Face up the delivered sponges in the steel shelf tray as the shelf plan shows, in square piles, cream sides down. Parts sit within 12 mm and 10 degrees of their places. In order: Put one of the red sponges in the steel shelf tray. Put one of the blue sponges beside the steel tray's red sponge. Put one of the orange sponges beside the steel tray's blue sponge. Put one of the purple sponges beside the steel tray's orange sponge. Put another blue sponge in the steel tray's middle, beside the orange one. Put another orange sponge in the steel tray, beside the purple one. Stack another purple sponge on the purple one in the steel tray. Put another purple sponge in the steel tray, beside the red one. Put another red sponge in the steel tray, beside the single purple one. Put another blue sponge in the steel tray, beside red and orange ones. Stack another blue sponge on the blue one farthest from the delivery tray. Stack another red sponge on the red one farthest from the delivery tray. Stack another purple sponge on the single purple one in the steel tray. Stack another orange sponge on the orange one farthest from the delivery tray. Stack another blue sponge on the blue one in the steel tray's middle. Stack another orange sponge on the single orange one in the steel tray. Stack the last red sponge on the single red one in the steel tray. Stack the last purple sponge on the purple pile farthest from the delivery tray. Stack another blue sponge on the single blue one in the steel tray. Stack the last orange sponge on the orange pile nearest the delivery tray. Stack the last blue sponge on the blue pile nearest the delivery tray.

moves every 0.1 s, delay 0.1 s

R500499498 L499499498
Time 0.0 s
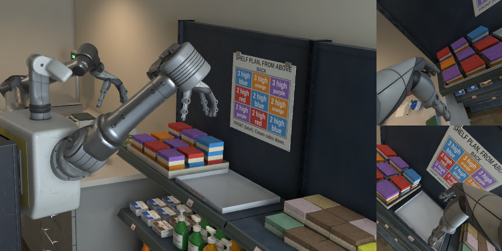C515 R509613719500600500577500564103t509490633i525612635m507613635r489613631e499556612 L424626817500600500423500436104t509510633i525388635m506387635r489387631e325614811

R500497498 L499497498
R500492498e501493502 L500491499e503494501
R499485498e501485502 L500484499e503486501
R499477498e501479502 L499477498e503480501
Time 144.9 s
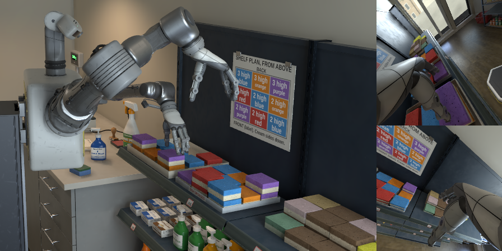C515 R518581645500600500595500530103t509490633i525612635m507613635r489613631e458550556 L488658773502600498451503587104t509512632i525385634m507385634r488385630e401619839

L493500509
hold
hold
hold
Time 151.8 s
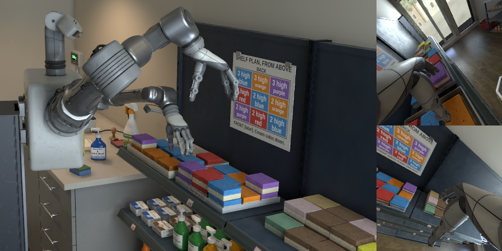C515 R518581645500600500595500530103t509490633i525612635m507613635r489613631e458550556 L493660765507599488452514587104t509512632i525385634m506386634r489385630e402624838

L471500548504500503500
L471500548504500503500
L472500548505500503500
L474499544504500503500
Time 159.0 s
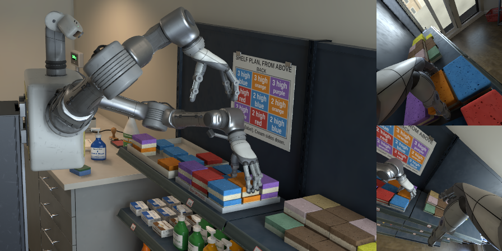C515 R519581644500600500595500530103t509490633i525612635m507613635r489613631e458550556 L550668701499600499450500587098t509508634i525393636m507394635r489394632e471630779

L499495500t499507496i500493498m500492499r500491499e503494499
L498489500t500504499i500498500m500495500r500495500
L498477501t500503498i500496499m500494499r500495499
L497467503
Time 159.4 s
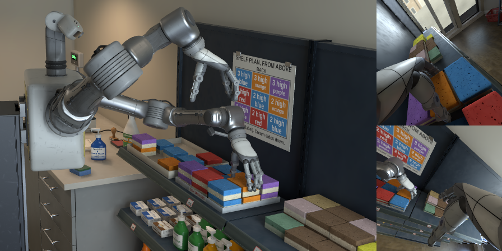C515 R519581644500600500595500530103t509490633i525612635m507613635r489613631e458550556 L550666701499600499450500587104t508514632i525388635m507388635r489387631e472628779

L492466512t500498500
L486473523t500498501
L479485535
L475496545500501500500
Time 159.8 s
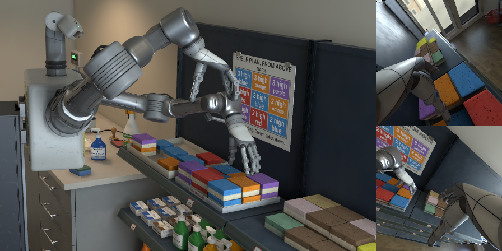C515 R519581644500600500595500530103t509490633i525612635m507613635r489613631e458550556 L546654707500600499450501587104t509512632i525386634m507386634r489385630e471623785

L472504550
L472506551
L471507550500501501500
L472507549
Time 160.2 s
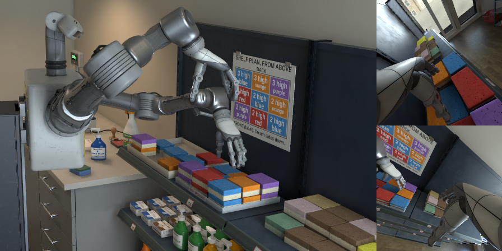C515 R519581645500600500595500530103t509490633i525612635m507613635r489613631e458550556 L536655727500600499451501587104t509512632i525386634m507385634r489385630e461625801

L472506549
L472506550
L471507550501501501500
L471507550
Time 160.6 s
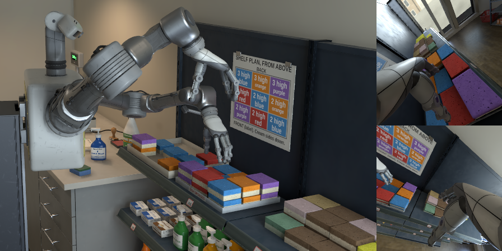C515 R519581644500600500595500530103t509490633i525612635m507613635r489613631e458550556 L526657747500600499452501588104t508512632i525386634m507385634r489385630e446627816

L472507550e462494527
L472507550
L472507549500501500500
L472507550
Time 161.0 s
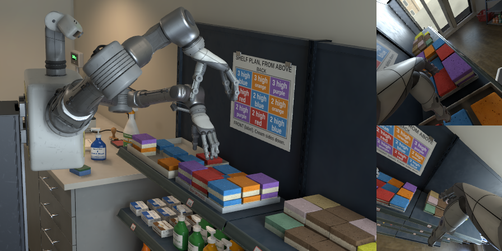C515 R519581645500600500595500530103t509490633i525612635m507613635r489613631e458550556 L515660767500600500452500588104t508512632i525386634m507385634r489385630e430625828

L472507550
L472507549
L472507549
L472506549501501501500
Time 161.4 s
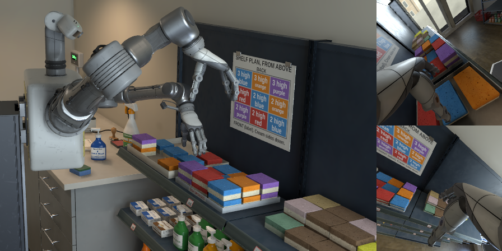C515 R519581645500600500595500530103t509490633i525612635m507613635r489613631e458550556 L504663787501600499453501588104t508512632i525386634m507385634r489385630e413622836

L472506549
L473506547
L476506542
L480504535
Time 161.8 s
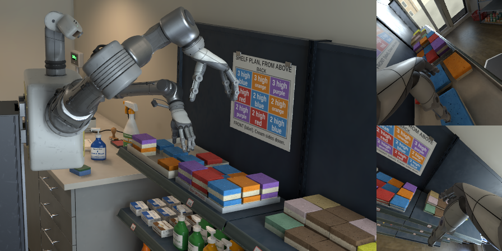C515 R518581645500600500595500530103t509490633i525612635m507613635r489613631e458550556 L494666807500600500454500589104t508512632i525386634m507385634r489385630e399618840

L486503524
L491502514
L495501506
hold
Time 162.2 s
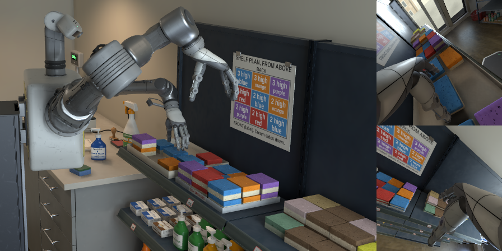C515 R518581645500600500595500530103t509490633i525612635m507613635r489613631e458550556 L489667816500600500454500589104t508512632i525386634m507385634r489385630e393616841

L499499499500501500500
hold
hold
hold
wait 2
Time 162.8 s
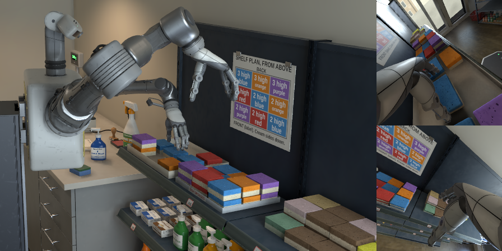C515 R519581645500600500595500530103t509490633i525612635m507613635r489613631e458550556 L488668817500600500455500589104t508512632i525386634m507385634r489385630e393616841

L500499498
hold
hold
hold
L499508499e502503499
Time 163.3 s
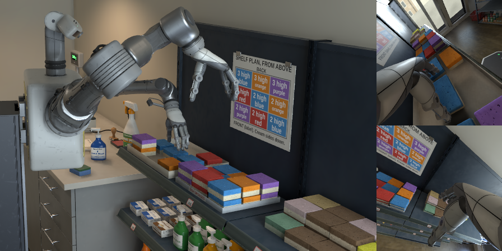C515 R519581645500600500595500530103t509490633i525612635m507613635r489613631e458550556 L489668816500600500455500589104t508512632i525386634m507385634r489385630e393616841

L499517500t500498501i500502501m500502501r500502501e502507498
L499522500t500497501i500503501m500501500e503509498
L499520500t500493502i500505502m500502501r500507501e502512497
L500514499t500498501i500503501m500502501r500502500e502508498
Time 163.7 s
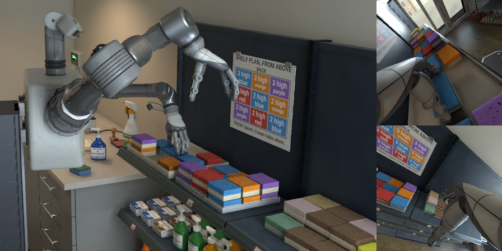C515 R518581645500600500595500530103t509490633i525612635m507613635r489613631e458550556 L489673816500600500455500589104t509511633i525387635m507387635r489386631e394618840

L499508499t500502499m500504500r500504500e502504499
L498505499i500499500m500505500e501504499
Lt500496501i500501500m499500500r500503500
Lt500491502i500504501m500499500
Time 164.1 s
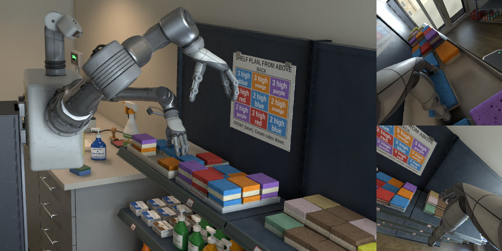C515 R518581645500600500595500530103t509490633i525612635m507613635r489613631e458550556 L489677816500600500455500589104t509512632i525388635m507391635r489391631e394620840

Lt500491502
L499494500t500490503i500507502m500504500r500503500
L499486499t500492502r500502500
L499472498t500492502i500507501
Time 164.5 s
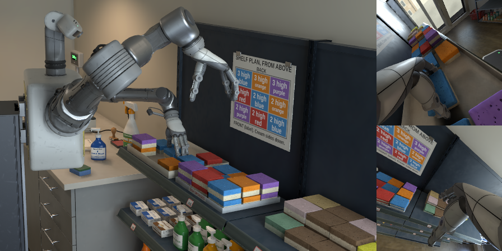C515 R519581645500600500595500530103t509490633i525612635m507613635r489613631e458550556 L489677816500600500455500589102t509508633i525389635m506390635r489392631e394620840

L501462494t500491502r500502500
L508461484t500493502r500503501
L514468472t499493501i500503501
L521479460t499494501m500502500
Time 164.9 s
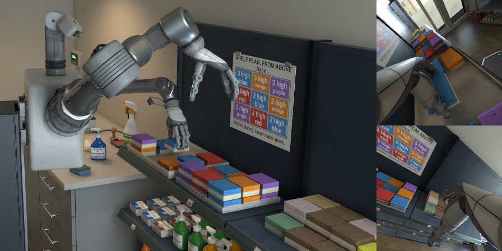C515 R518581645500600500595500530103t509490633i525612635m507613635r489613631e458550556 L490664814500600500455500589098t509506634i525393635m506393635r489394631e395615841

L525488454500499500500t499494501r500502500
L526493450t499495501i500504501
L526493450t499495501i500504501
L525493450t498495500r500502500e538509488
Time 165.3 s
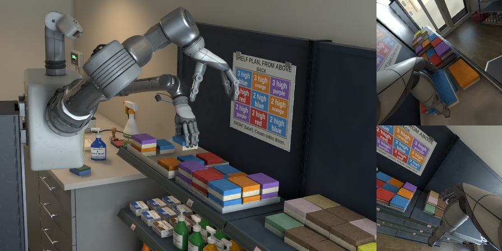C515 R519581645500600500595500530103t509490633i525612635m507613635r489613631e458550556 L498659799499600500454499589095t509505634i525393636m506394635r489395632e407617839

L525493451500499499500t498495500e540506486
L525493451t498496500r500502500
L525493451t498496500i500503500m500501500r500502500
L526494451t498498500i500502500r500501500
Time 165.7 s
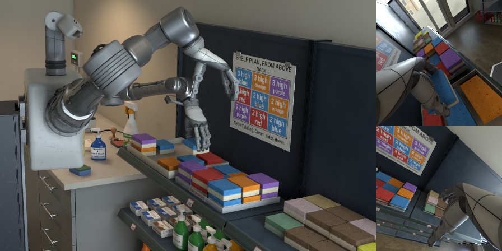C515 R519581645500600500595500530103t509490633i525612635m507613635r489613631e458550556 L510656776499600501453499588093t510503634i525394636m506395635r489396631e422620833

L526494451t498499500i500501500
L526493451499499499500t498500500i500499500
L525493451t499499500
L525494452i500501500
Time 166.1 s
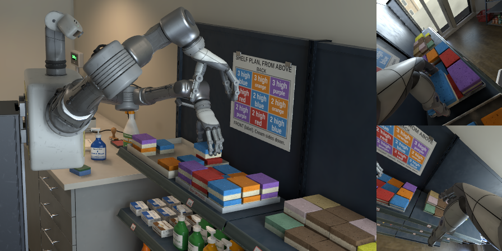C515 R519581645500600500595500530103t509490633i525612635m507613635r489613631e458550556 L521654755499600500453499588093t510504634i525395636m506395635r489396631e439622823

L524495453
L522499458500499499500
L517504467
L510508480
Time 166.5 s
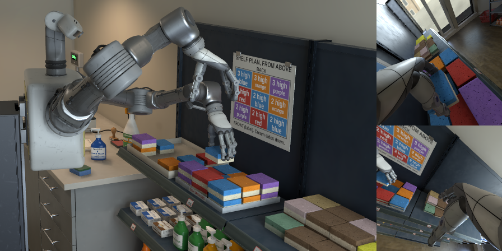C515 R519581644500600500595500530103t509490633i525612635m507613635r489613631e458550556 L532652736499600500452499588092t510504634i525395636m506395635r489396631e454623810

L504509491t499500500i500499500
L500506499
L498502501m500499500
Li500501500
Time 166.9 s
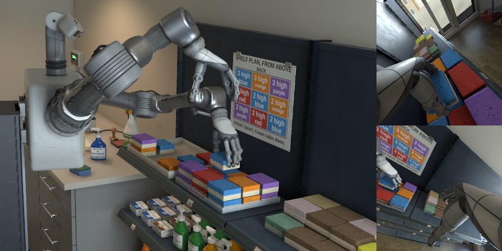C515 R519581644500600500595500530103t509490633i525612635m507613635r489613631e458550556 L535656730499600500452499587093t510504634i525394636m506395635r489396631e458624806

hold
hold
hold
L498499502
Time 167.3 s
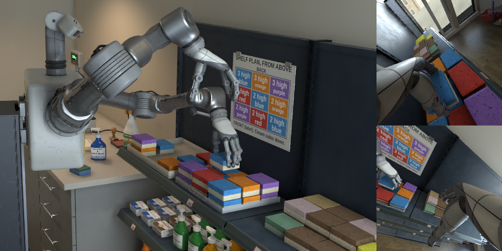C515 R519581644500600500595500530103t509490633i525612635m507613635r489613631e458550556 L535656730500600500452500587094t510504634i525395636m506394635r489396631e457625806

hold
L498499502
hold
hold
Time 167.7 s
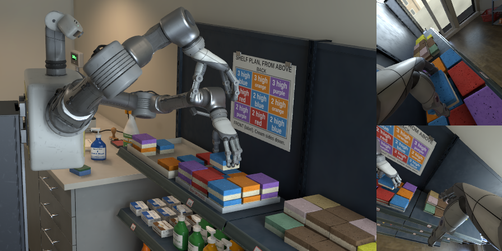C515 R519581644500600500595500530103t509490633i525612635m507613635r489613631e458550556 L535656730500600500452500587094t510504634i525395636m506394635r489396631e457625806

L499504501500500501500
L499510501500501502500
L499518501500501502500
L498523501
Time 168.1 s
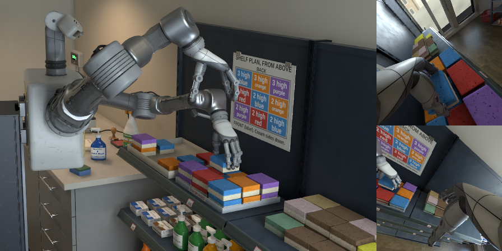C515 R519581644500600500595500530103t509490633i525612635m507613635r489613631e458550556 L535659730498600500452499588094t510505634i525395636m506394635r489396631e457625805

L496523500
L495518499r500499500
L496511499t500501500i500498500m500498500r500497500
L496506499t499505499i500494499m500494500r500493499
